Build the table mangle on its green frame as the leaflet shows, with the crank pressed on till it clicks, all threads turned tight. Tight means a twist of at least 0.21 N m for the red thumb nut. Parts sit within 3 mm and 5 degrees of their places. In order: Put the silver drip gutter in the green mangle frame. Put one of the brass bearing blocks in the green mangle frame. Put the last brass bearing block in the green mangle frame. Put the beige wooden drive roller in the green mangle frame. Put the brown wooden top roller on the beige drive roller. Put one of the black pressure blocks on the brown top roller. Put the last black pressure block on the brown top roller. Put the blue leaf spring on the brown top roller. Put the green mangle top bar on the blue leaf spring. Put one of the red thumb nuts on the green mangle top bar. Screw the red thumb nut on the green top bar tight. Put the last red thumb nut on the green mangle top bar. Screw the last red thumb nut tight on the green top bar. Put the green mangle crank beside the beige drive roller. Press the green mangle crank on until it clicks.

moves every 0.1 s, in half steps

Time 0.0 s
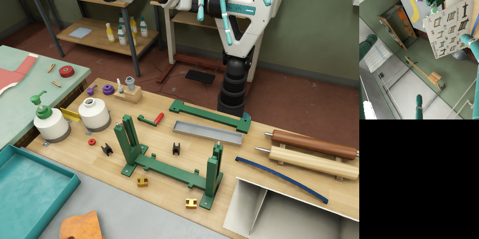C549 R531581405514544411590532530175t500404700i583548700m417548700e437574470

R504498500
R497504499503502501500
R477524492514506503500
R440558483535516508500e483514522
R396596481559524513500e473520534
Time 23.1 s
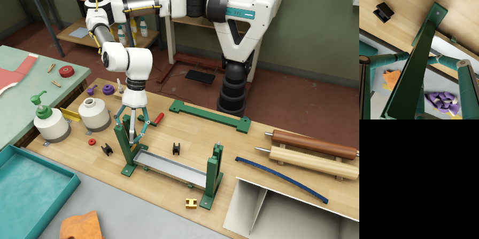C549 R447675378479589460590501456022t500471698i509508696m492508696e419604484

R503392501t500492501i517508503m483508503
R503390501t500496500i515507502m484507502
R503388501t500501500i508503501m491503501
R503388501t500503501
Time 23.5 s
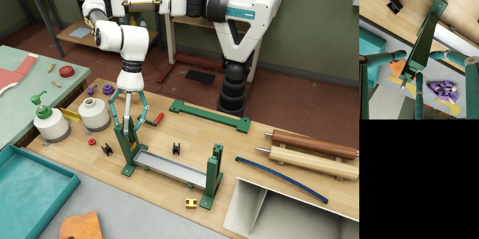C549 R447655378480589460590501456052t500465699i526516699m473516699e419597484

R504390499t500503501i502500501
R504406500
R504426500i501500500e504472499
R503456501e506480504
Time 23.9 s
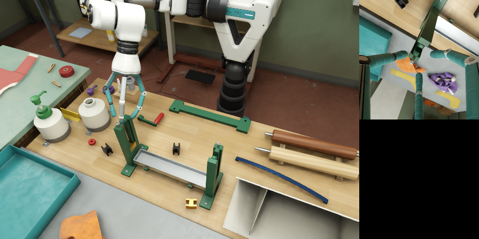C549 R447642378480590460590501457051t500467700i528516700m473516699e420592483

Rm499500501
hold
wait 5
R504498499
hold
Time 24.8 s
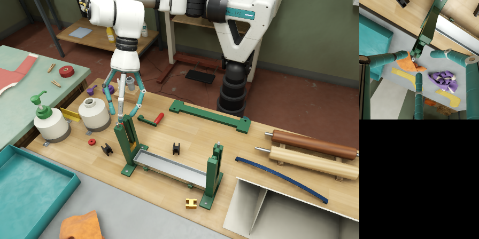C549 R447639378479590461590501456052t500467700i528516699m471516700e421590483

hold
R503498501
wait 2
B500503500
B499513500
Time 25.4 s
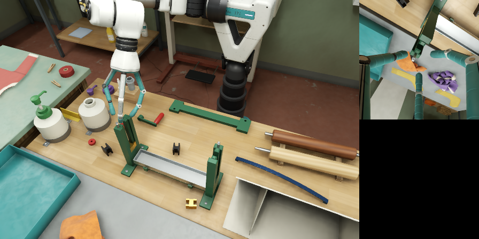C549 R447639378480590460590501456052t500467700i528516699m471516700e421590483

B498528500
B497543500
B496553501
B495559501
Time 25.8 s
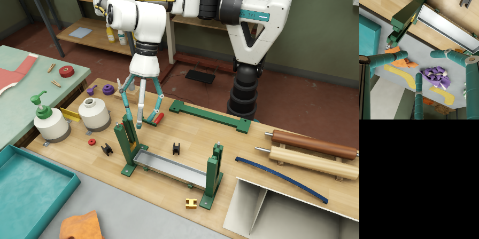C549 R465639370480590460590501457052t500467700i528516699m471516700e436589475

B495560501
B495558500
B496551500
B497541500
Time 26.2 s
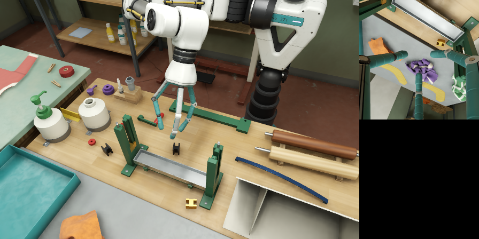C549 R489639360479590461590502457052t500467700i528516699m471516700e459589466

B498528501
B498514501
hold
hold
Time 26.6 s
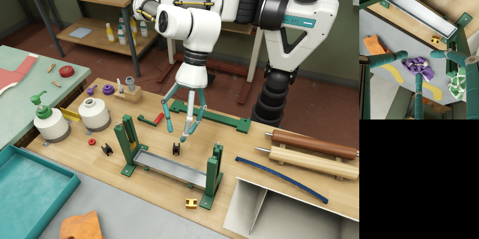C549 R493639358479590461590502457052t500467700i528516699m471516700e465590465

hold
hold
hold
hold
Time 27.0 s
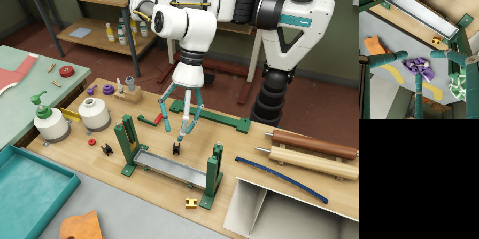C549 R492639359480590460590501457052t500467700i528516699m471516700e465590464

hold
hold
hold
R499506496503492501500
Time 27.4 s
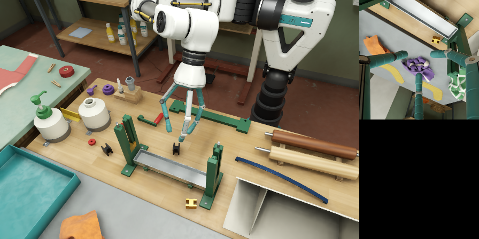C549 R493639358480590460590502457052t500467700i528516699m471516700e466590463

R491516488507482502500
R480534478513464501500
R470548467518448502500t500504500i498499500m503499500
R461562460520434501500t500505499i495497499m506497499
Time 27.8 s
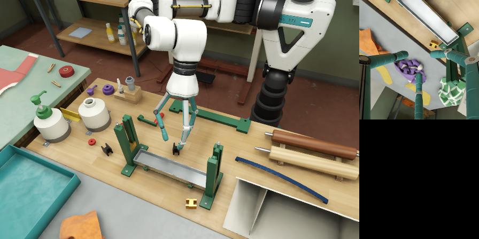C549 R489645354487592464597505477049t500470700i527516699m473516700e465592462

R457568455519426499500t500514496i483490495m517490495
R456570453518422497500t500502500i498499500m502498500
R458572452516420496500t500496501i504502501m496502501
R465572454511418496500i508505503
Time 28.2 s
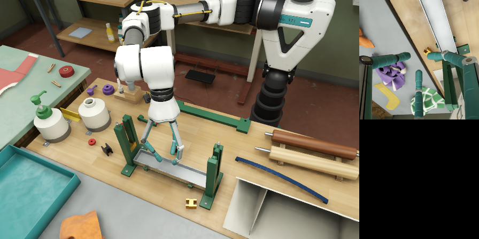C549 R483658347503596473598503522041t500472699i523513699m477513699e467600455

R474574456509418494500
R493572460504418494500
R511574463501420491500
R530574467498420490500
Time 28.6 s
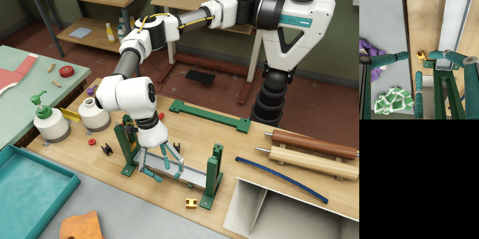C549 R482670341519596481577497563044t500471699i525515700m476514699e471607445

R542574471495420487500
R551574471492420486500
R554574473489422483500
R554572473486424482500
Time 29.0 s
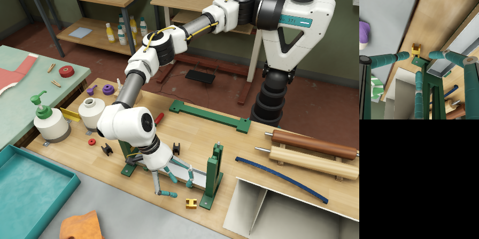C549 R491683336535593490541495591044t500471699i525515700m476514699e477616434

R549568477485430482500
R540554480486444486500
R529538486489460489500
R519520493493476494500
